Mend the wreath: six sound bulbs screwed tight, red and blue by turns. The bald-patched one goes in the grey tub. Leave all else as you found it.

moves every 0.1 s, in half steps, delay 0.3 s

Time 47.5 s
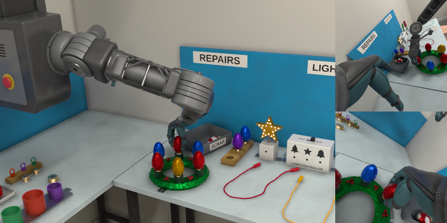C521 R500678621500600500445500584036t515520624i523572625m506572625r490542556e512590523 L453620657503600498401503490096t515512623i521394624m504394625r487393622e348611675

R500500500502554500500t501528492r500501499e489508480
R500500500500556500500e482526475
R500500500500556500500e477538478
R502500500500558500500e475546481
R502502500500572500500
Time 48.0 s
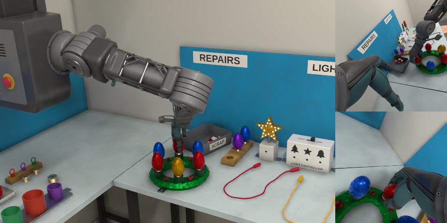C521 R500678621500600500488500599036t515520624i523572625m506572625r490543556e511588517 L453620657503600498401503490096t515512623i521394624m504394625r487393622e347611675

R502500500500586500500
R502500500500596500500
R502500498502602498500
R502500498500606498500
R502500498500606500500
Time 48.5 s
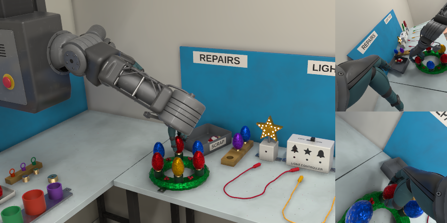C521 R500678621499600500556501583036t514520624i523572625m506572625r490543555e504601513 L453620657503600498401503490096t515512623i521394624m504394625r487393622e347611675

R502500498500598500500e441580571
R500500498498586500500t502526493i499486497m500487496
R500500498498562500500t501512498i500494499m500494498
R500500498498538500500t500499500i500501500m500501500
R500500498498512500500t500497500i499503500m500502500
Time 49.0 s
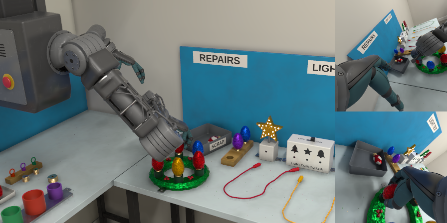C521 R500678621500600501600500505036t514520624i524572625m506572625r490543555e488626526 L453620657503600498401503490096t515512623i521394624m504394625r487393622e348611675

R500500498500490500500t500496500i499504500m500504500
R500500498500464500500t500493500i499508500m500508500r500498503
R500500498500440500500i500506500r500499505e541458448
R500500500500418500500t501497500m500504500r500499505
R502500500500402500500r500499506
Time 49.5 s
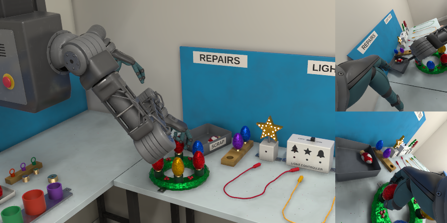C521 R500678621500600500599500485042t514517624i523575625m506575625r490543555e483632533 L453620657503600498401503490096t515512623i521394624m504394625r487393622e347611675

R500500500500394500500r500499505e564402434
R498500500500394500500t500501500r500499504
R498498500500398500500
R498498500502402502500
R500500500502412502500
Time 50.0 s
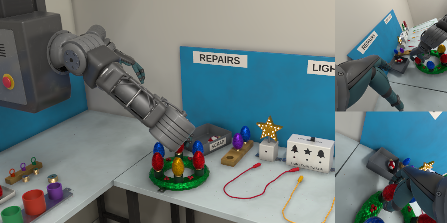C521 R500678621500600499577500564054t515512624i523580625m506581626r490541564e496614518 L453620657503600498401503490096t515512623i521394624m504394625r487393622e347611675

R502498500502428500500r500500501
R502498502502442500500e526454517
R502500500500446502500
R504498501500446500500e519472522
R500500500500444500500
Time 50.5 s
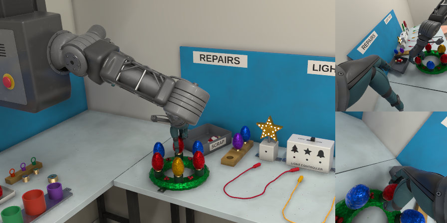C521 R500678621500600500509500600053t515513624i523580625m506581626r490541566e507594514 L453620657503600498401503490096t515512623i521394624m504394625r487393622e347611675

R500500500500444500500
R498500500500444500500
R498500502500434500500
R500498502500418500500
R500498502500406500500
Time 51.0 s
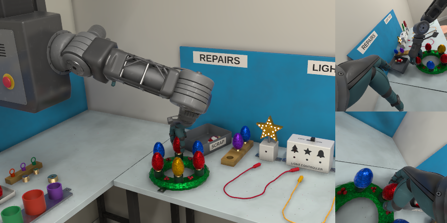C521 R501678620501600500460500592053t515513624i523580625m506581626r490541566e511589519 L453620657503600498401503490096t515512623i521394624m504394625r487393622e347611675

R500498500500400500500
R500500500500396500500e499532585
R500500500498394500500
R500500502498394498500
R500502500498394498500
